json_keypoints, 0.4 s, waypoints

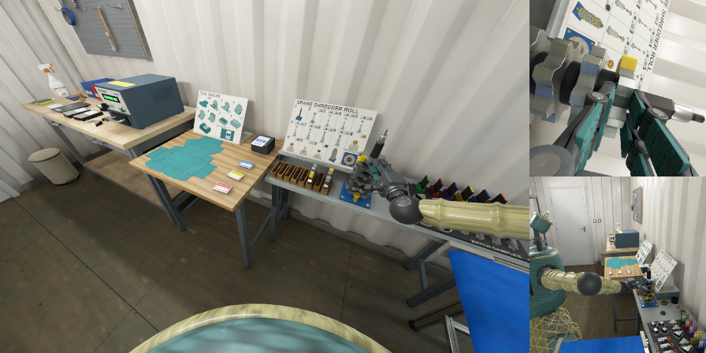R 756 -384 189, 100 0 0, 0 0 100, 18. Base. Camera 135 8 615, 76 8 -65, 11 -99 0
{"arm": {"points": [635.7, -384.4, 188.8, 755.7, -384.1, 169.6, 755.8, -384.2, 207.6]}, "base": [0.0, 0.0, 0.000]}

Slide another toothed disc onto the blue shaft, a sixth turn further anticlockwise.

{"arm": {"points": [635.8, -384.1, 185.9, 755.8, -384.2, 159.7, 755.7, -384.4, 212.6]}}
